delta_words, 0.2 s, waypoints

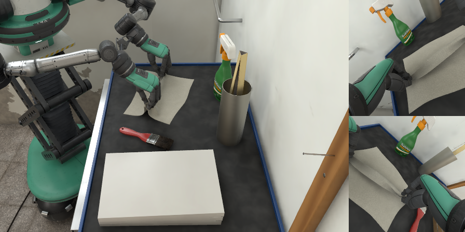R -79 707 824, 3 100 -5, 100 -3 -4, 0, tips 16 37 125, 23 50 125, 4 48 125, -13 47 122, -28 49 109. L -45 741 1031, 13 99 -5, -97 14 19, 0, tips 14 -40 125, 22 -50 125, 3 -49 125, -12 -47 122, -27 -49 110. Camera 761, 0 68 73, 100 0 0

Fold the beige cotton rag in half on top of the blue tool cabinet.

R down 1 tipaway 0 open 1t501518494i497489496m501497498r500501500l500500500 L left 2 up 1 away 1 tipnear 1 tipright 2t501495498i500498500m500493501r499490502l497491502
